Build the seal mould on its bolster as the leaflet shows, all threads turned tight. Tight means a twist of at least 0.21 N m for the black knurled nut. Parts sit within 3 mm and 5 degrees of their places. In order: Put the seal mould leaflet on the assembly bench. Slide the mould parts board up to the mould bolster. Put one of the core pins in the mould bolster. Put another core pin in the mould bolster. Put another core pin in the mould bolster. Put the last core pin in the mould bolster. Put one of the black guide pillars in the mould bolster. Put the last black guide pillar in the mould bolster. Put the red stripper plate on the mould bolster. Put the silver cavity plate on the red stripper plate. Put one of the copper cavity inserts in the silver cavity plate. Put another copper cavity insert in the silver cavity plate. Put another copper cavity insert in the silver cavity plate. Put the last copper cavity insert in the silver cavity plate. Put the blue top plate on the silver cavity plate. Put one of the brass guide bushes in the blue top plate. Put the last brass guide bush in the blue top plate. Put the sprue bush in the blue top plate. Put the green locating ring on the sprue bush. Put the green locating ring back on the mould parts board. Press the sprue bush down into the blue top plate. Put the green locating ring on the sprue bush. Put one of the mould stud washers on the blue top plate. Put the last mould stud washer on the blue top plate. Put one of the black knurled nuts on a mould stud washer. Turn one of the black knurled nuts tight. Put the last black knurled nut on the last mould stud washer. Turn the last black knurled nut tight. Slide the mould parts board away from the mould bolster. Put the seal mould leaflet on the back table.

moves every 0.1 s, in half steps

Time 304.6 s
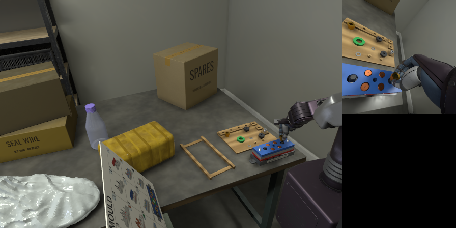C532 R608666454500600500517500598014t513527604i519555605m505551604r491536547l482535543e667603412

R501500496502500501500
R503502492504500501500
R503504492
R502504494502500501500
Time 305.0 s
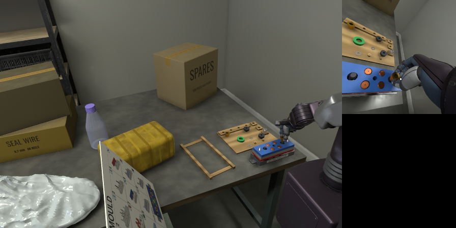C532 R609667453499600501517499598014t514527604i519555605m505551604r491536547l482535543e668603411

R501506498502500501500t501517494i499488496m500495498
R499510497
R499514497
R498514499
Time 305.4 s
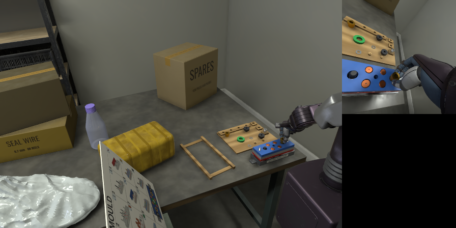C532 R609669453499600502517498598014t513527604i520555605m505551604r491536547l482535543e668605411

R498510499
hold
hold
R499494497
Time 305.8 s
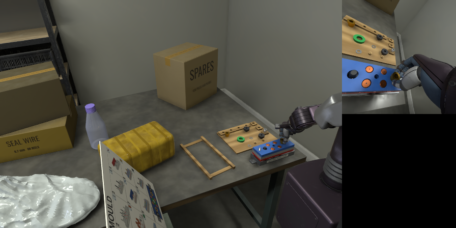C532 R609670453499600502517498598013t513527604i520555605m505551604r491536547l482535543e668605412

R499486497500498500500
R500484500500484500500
R500484500500464500500
R500488500500444500500
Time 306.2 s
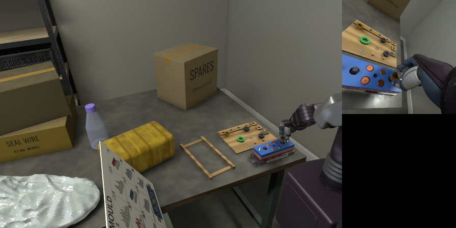C532 R609667453499600502506498600014t513527604i520555605m505551604r491536547l482535543e671606409

R500492500500430500500
R502496501500426500500
R502496501502430501500
R499498502502446501500
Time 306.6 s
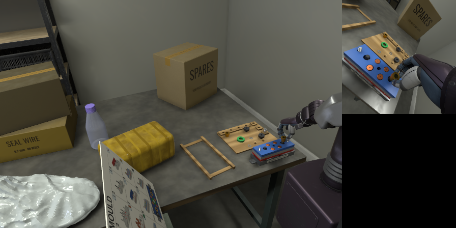C532 R609666454498600501457498590014t513527604i520555605m505551604r491536547l482535543e680610402

R499498502500464500500
R498500499500482500500
hold
hold
hold
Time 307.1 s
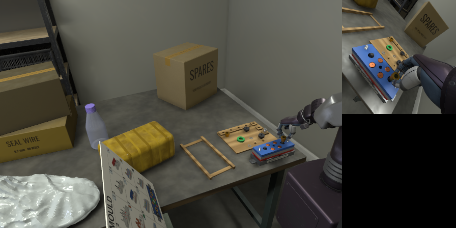C532 R609666454497600501443498582014t513527604i520555605m505551604r491536547l482535543e681611401

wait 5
R498500499
R498502499499500502500
R498504499t501516494i498488496m500496498
R498506499499500502500
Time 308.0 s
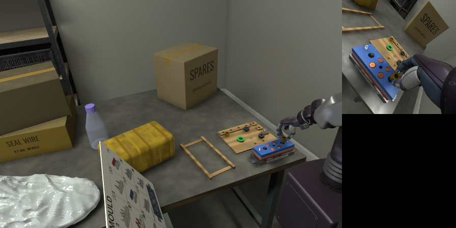C532 R609667454496600500443498582014t512527604i519555605m505552604r491536547l482535543e681612401

R498508499
R499508497
R499512497
R498514499e504516501
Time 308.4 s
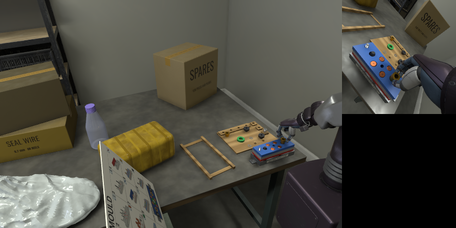C532 R609669454496600500443498582014t512527604i519555605m505552604r491536547l482535543e681613401

hold
hold
hold
R499502497
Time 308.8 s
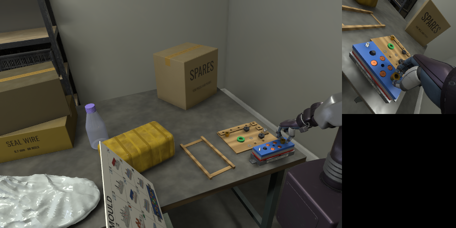C532 R609670454496600500443497582014t512527604i519555605m505552604r491536547l482535543e681614401

R499506497
R498510499
R498508499
hold
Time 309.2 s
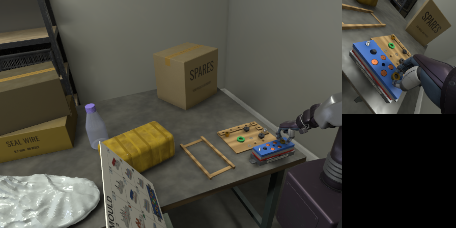C532 R609671454496600500443497582014t512527604i519555605m505552604r491536547l482535543e681615402

hold
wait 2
Rt503516495m500495499
hold
hold
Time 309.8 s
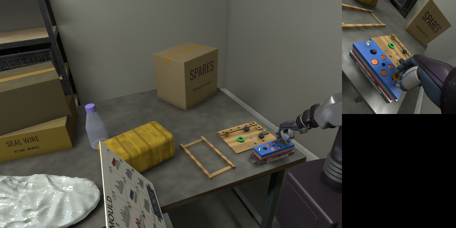C532 R609671454496600500443498582014t512527604i519555605m505552605r491536547l482535543e681615402

Rt502509498i499493498m500497499
Rt500501500i500499500m500500499
Rt500498500i500502500m500502500
Rt500496500i500504500m500504500
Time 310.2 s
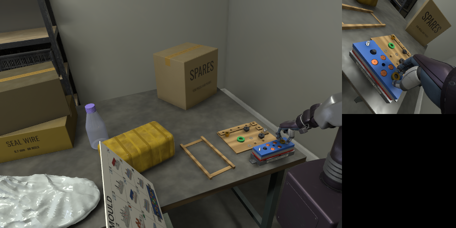C532 R609671454496600500443497582016t512526604i519557606m505554605r491536547l482535543e681615402

Rt500491500i500507500m500507500r500500501l500500501
Rt501490500m500507500r500499503l500499503
Rt501490500i500502500l500499502
Rt501492500i500499500m500502500r500499505l501498504
